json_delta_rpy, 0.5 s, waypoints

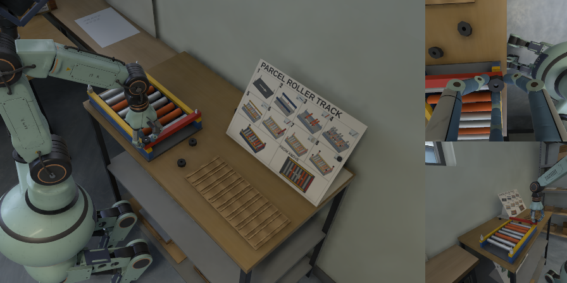R 270 -12 96, 0 0 -100, -95 30 0, 30, tips 0 -22 147, 20 12 147, -20 11 147. Base. Camera 83 -930 1108, 28 60 -75, 90 -43 0

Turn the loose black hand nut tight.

{"arm": {"position": {"x": 2.3, "y": -0.2, "z": 0.8}, "rotation": {"roll": 0.0, "pitch": 0.0, "yaw": -52.0}, "grip": 0.06, "thumb": {"thumb_x": 0.0, "thumb_y": 15.3, "thumb_z": -7.6}, "index": {"index_x": -18.8, "index_y": -10.7, "index_z": -10.3}, "middle": {"middle_x": 18.2, "middle_y": -10.6, "middle_z": -9.2}}, "base": {"forward": 0.2, "left": 0.4, "turn_left": 0.0}}
